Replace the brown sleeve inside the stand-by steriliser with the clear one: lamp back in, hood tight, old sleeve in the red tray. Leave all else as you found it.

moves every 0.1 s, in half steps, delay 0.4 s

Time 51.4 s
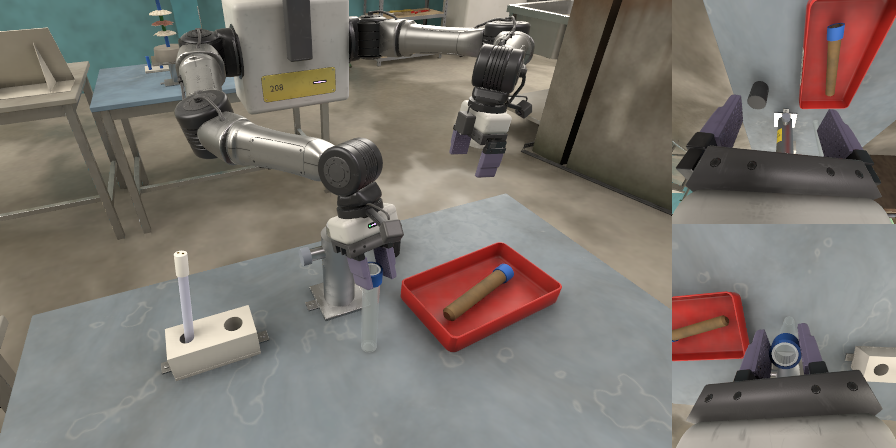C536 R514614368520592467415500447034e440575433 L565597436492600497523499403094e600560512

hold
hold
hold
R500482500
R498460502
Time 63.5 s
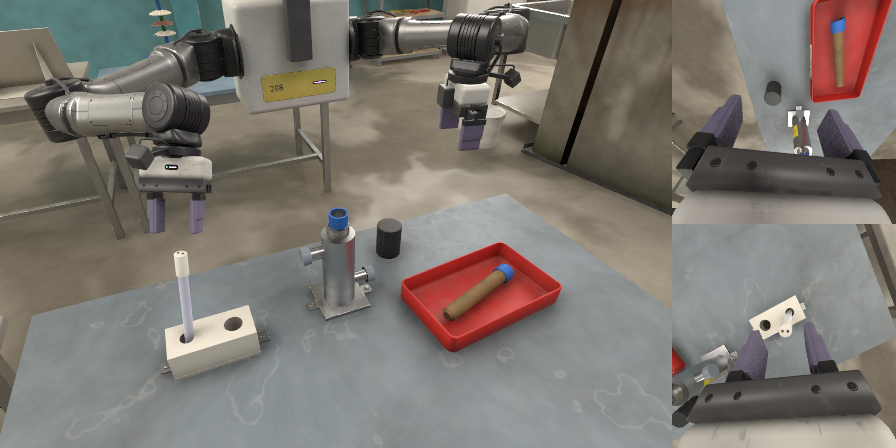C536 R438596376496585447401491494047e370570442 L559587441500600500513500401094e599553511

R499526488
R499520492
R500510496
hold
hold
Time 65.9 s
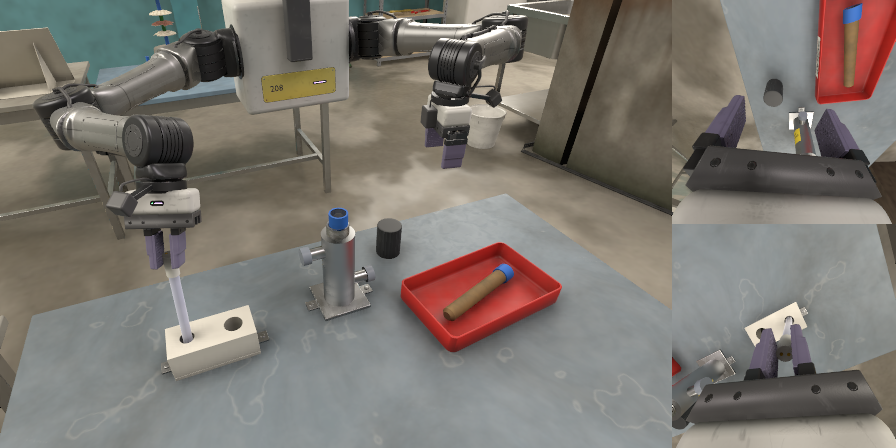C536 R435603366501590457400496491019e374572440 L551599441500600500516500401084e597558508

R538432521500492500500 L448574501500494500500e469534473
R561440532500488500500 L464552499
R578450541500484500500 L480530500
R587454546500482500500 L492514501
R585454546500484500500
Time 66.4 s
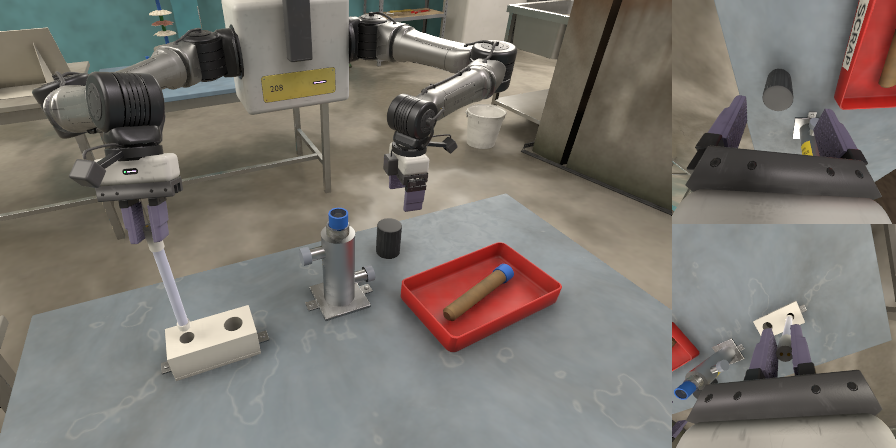C536 R435586364505593464401500487019e378565437 L534624441500600500522500402084e590571500

R585454546500484500500
R585452546500482500500
R585454546500482500500e551468491
R585454544500482500500
R583454544500482500500
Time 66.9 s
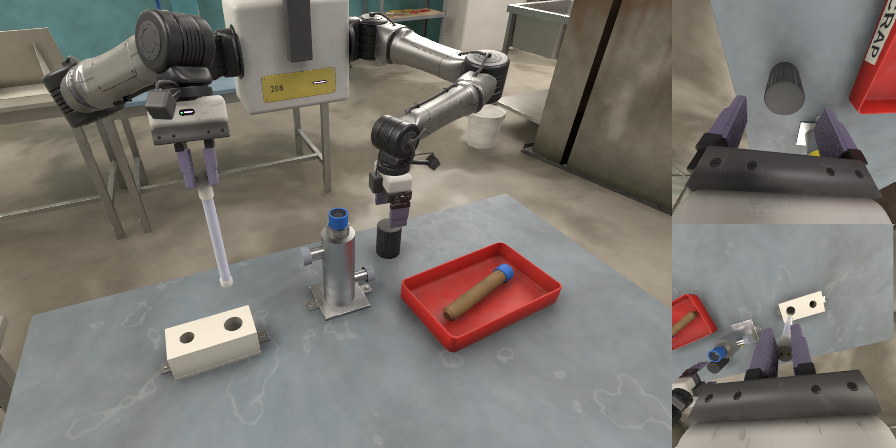C536 R455572375509593464404500474019e388559434 L528632441500600500524500403084e586575497

R585452546502482500500
R585452546500482500500
R583458544500482498500
R574476541500484498500
R561496534500488500500
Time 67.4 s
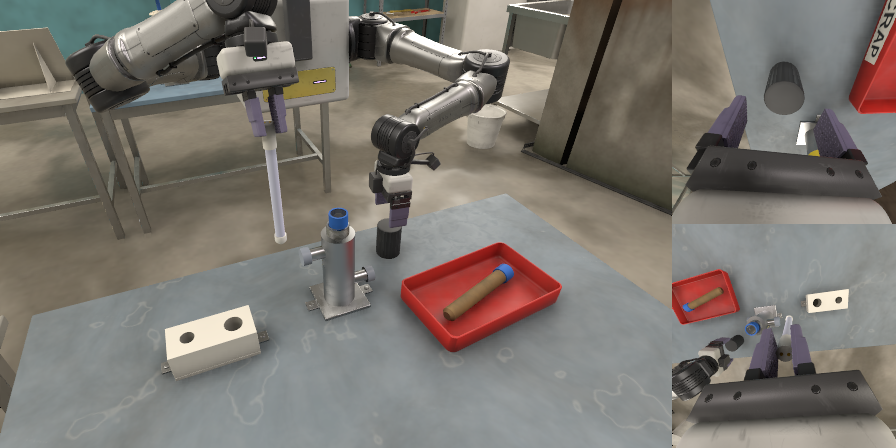C536 R479559388515593466409499458019e403551432 L528632441500600500523500403084e586575497

R536514521500492500500
R511522507
R498516498
R498506498
hold
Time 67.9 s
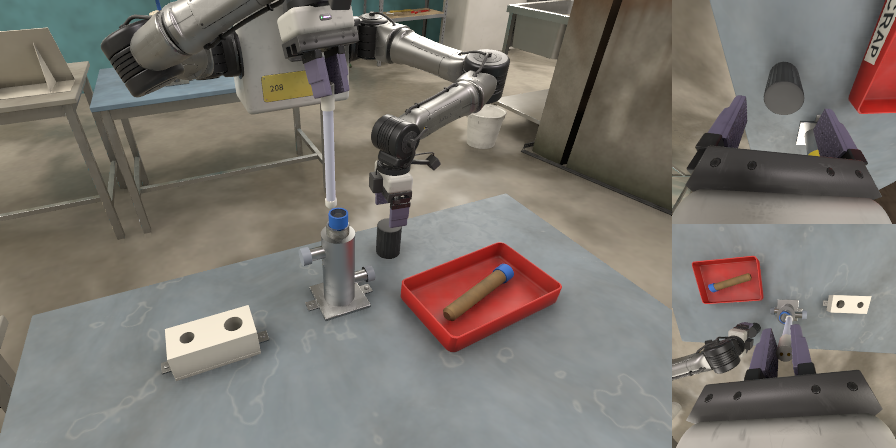C536 R500551399520593469417500444019e420545432 L528632441500600500523500403084e586575497

hold
R500502500
R500504502
R500506502
R502506502
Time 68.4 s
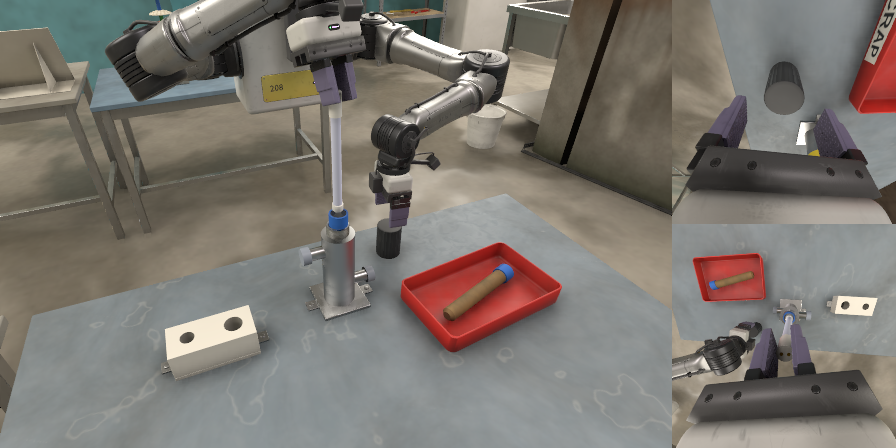C536 R501554400521593470418500443019e420547432 L528632441500600500523500403084e586574497

R502506502
R500506502
R500508500
R500508500
hold
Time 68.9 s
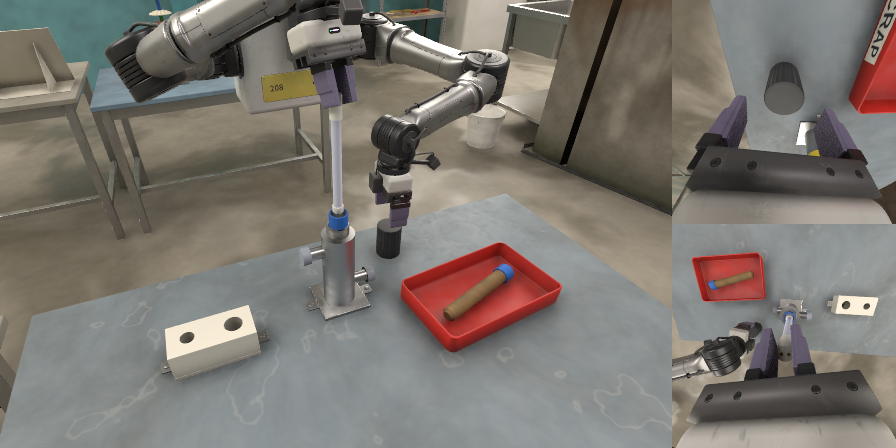C536 R501555401521593470418500443019e420547432 L528632441500600500523500403084e586574497

hold
hold
R500516500 L500512500500498500490
R500536500 L500524500
R498554500 L500534500500500500500
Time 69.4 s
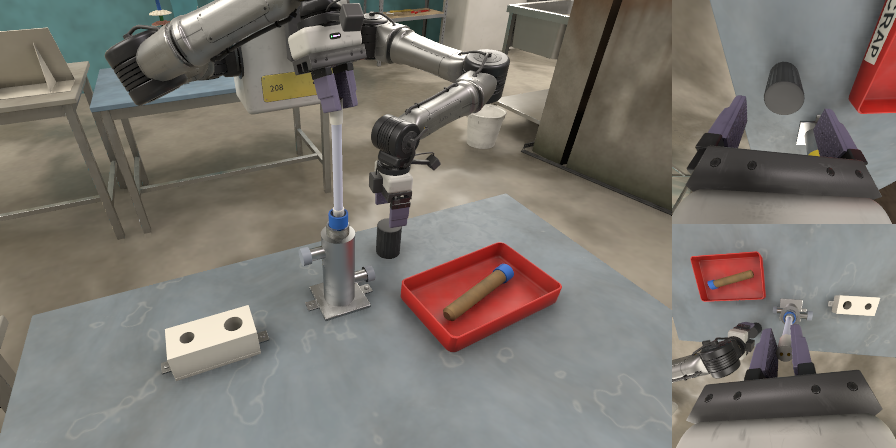C536 R501557401521593470418500443019e420548431 L528632441500600500523500403084e586574497

R498562500 L500538500
R500568500 L500542500
R500568500 L500540500
R500568500 L500540500
R500568500 L500540500
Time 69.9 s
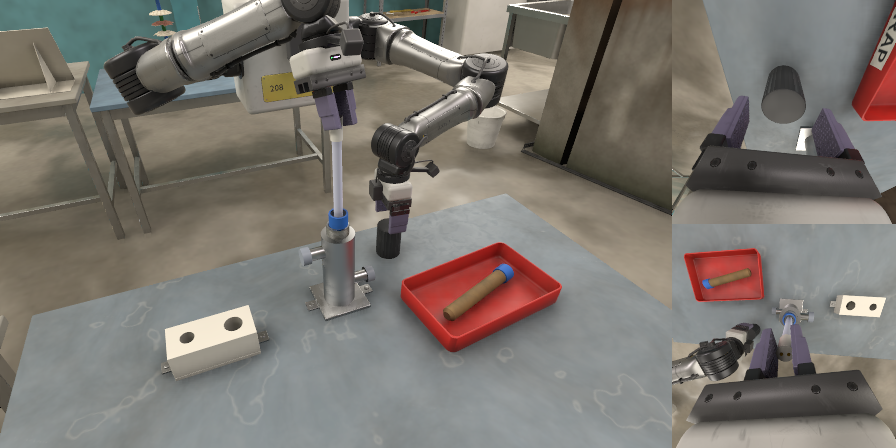C536 R501566401521593470418500443019e418552431 L529638440500600500524500403074e586577497

R500568500 L500532500
R500568500 L500522500500500500460
R500566500 L500512500500500500460
R500562500 L500504500500500500460
R500548500
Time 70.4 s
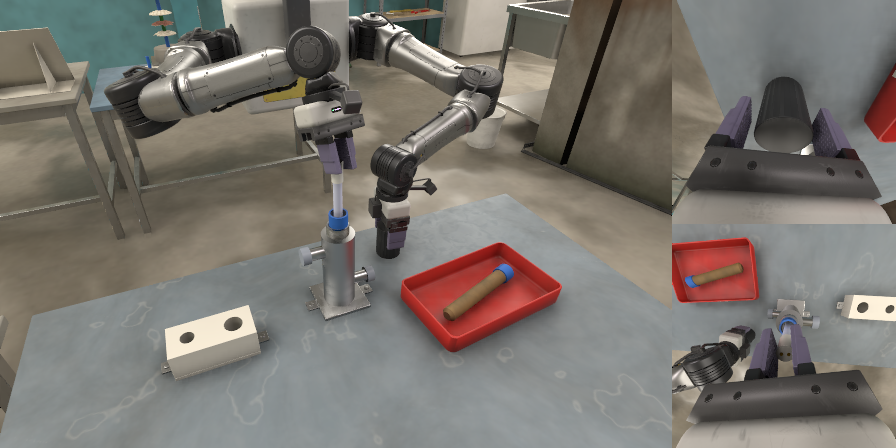C536 R501585401521593470418500443019e415563430 L529649441500600500524500403074e584584498

R500532500
R500522500 L500500500500500500460
R500514500 L500500500500500500460
L500500500500500500490
L500500500500500500490
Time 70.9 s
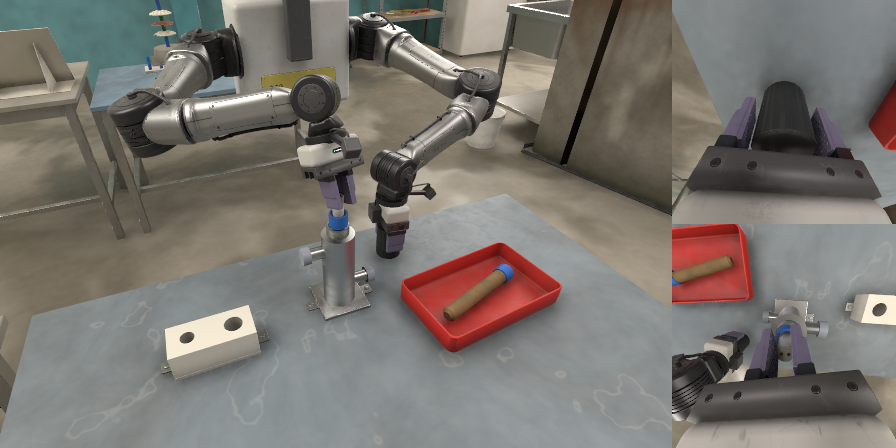C536 R501601401521593470418500443019e413572430 L529651441500600500524500403060e584585498

L500500500500500500490
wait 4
R500504500500500500514
hold
hold
R500502500
hold
hold
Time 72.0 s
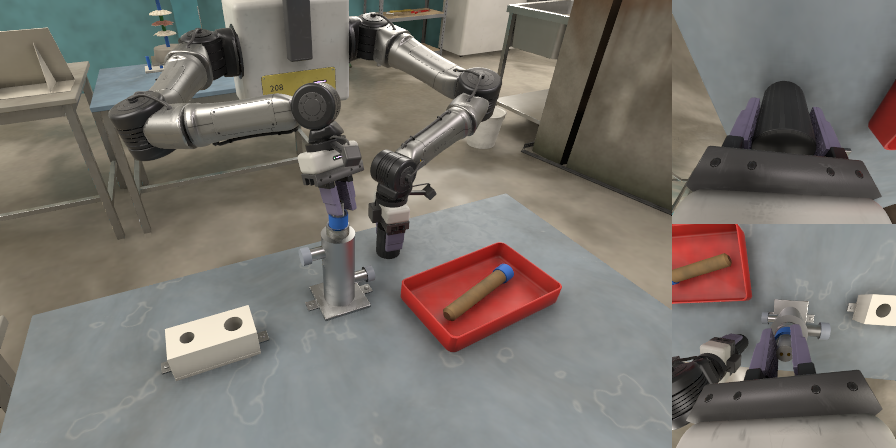C536 R501603401521593470418500443019e413574430 L529651440500600500524500403056e584585498

L500490500
L500474500
R498490502500500500508 L498450496500498500500e506470497
R496476504 L495428490500496500500e501458492
R495460507 L486414481500490500500e493452485
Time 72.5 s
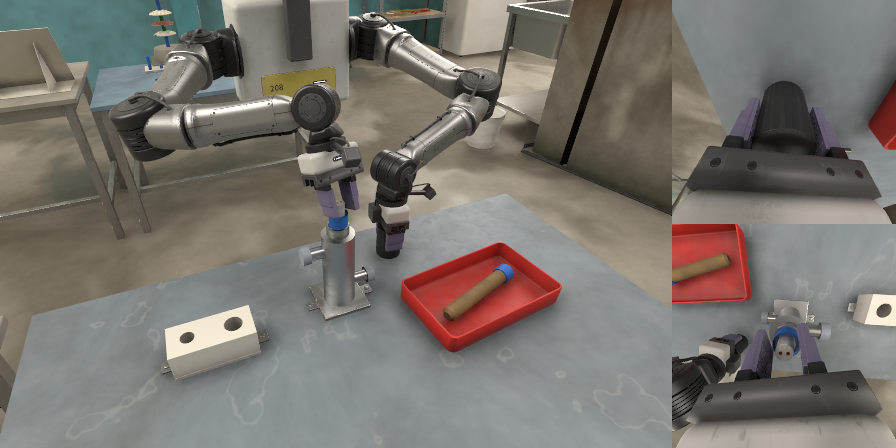C536 R501604401521593470418500443033e413574430 L529651441500600500524500403056e584585498

R491446509 L477406472500484500500
R468448505500506500540 L473402464500482500500
R437464494502512500540 L470402463500480500500
R410480484502518502540 L469402465500480500500
R400490483502520502535 L471402465500480500500e461444473
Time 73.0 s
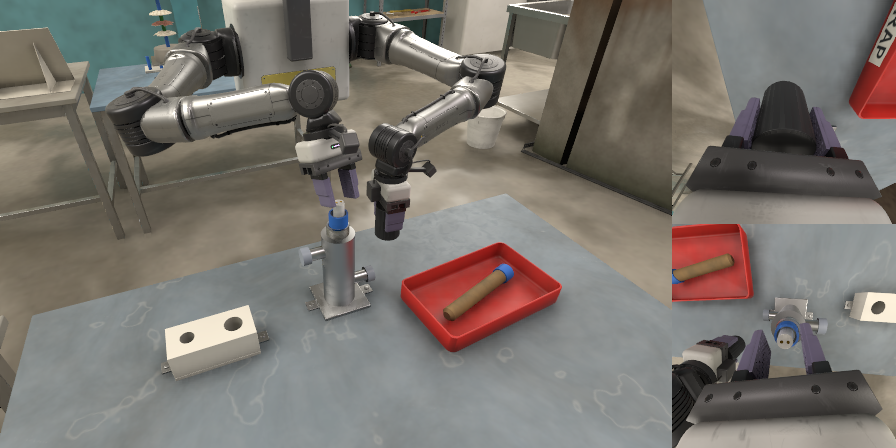C536 R500597402521593470418500443041e412572430 L526633438500600500530500404056e584577496

R400492481502520500500 L470404463500478500500e458440476
R400494479502520500500 L468406459500476500500
R400494479502520502500e424492523 L461416453500474500500
R400492481502520502500 L455428444500468500500
R404494481500520502500 L450444436500464500500
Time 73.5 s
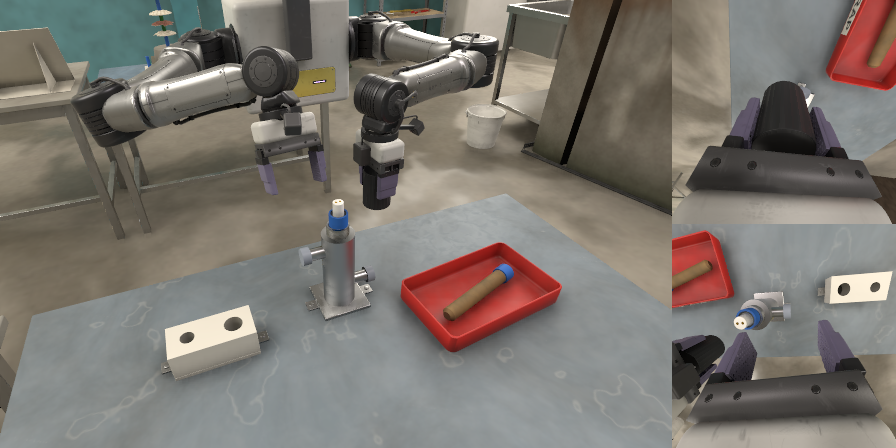C536 R480590399516593468411500455081e398568431 L519606428500600500547500412056e575563489

R412496484500518502500 L448460435498464500500
R433494488502514500500 L452482440498466498500
R457496492502510500500 L461508449498472498500
R477498494 L475530464498480500500
L491546485
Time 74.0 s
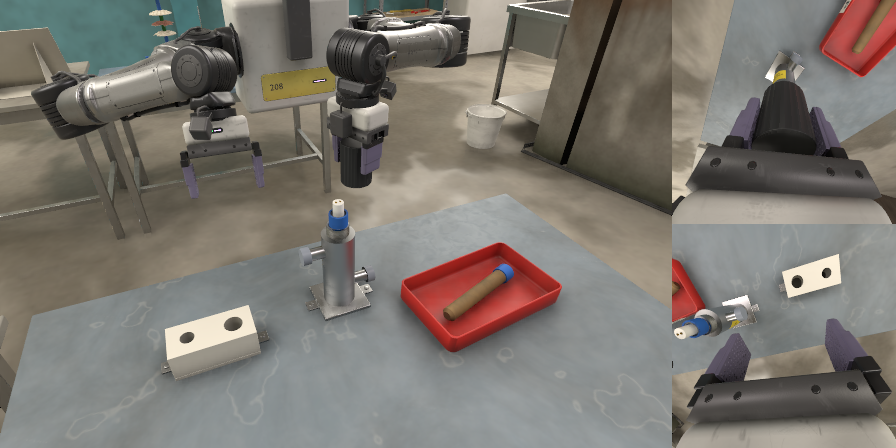C536 R453588394509594467404500473093e377567438 L507586413500600501571501430056e556551480

R500500500 L500554496
L502554500
R500500500 L500548500
L500538500
L502524500
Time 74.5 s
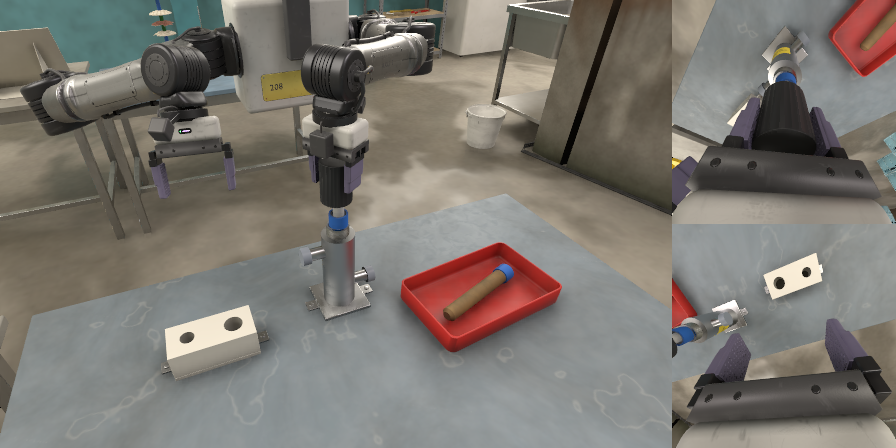C536 R444587392507594467402500479093e370566441 L499592403500600500583500444056e538553475

L502510500
hold
hold
L500502500
L500504498
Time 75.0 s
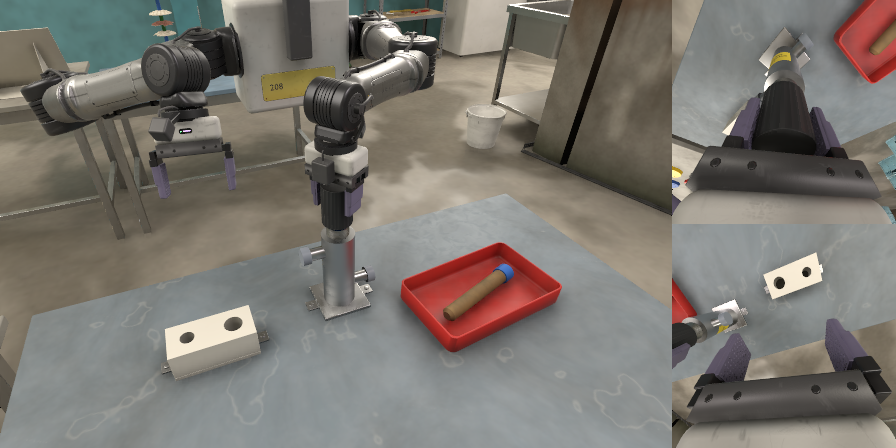C536 R444587392507594467402500479093e370566441 L499602403500600500583500444056e539560475

L500506498
L500506500
L500508500
L502508500
hold
hold
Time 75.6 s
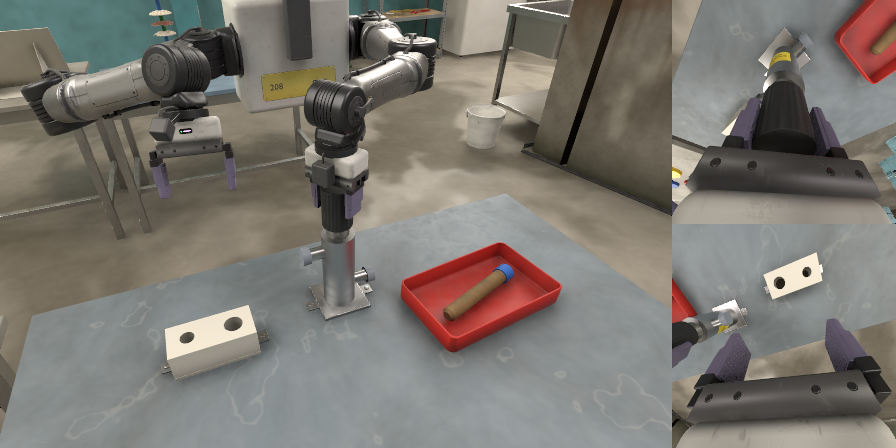C536 R444587392507594467402500479093e370566441 L499603403500600500583500444056e539560475

hold
L500504500
L500506500
L500508500
L500508500500508500500
L500504500500546500500e498496498
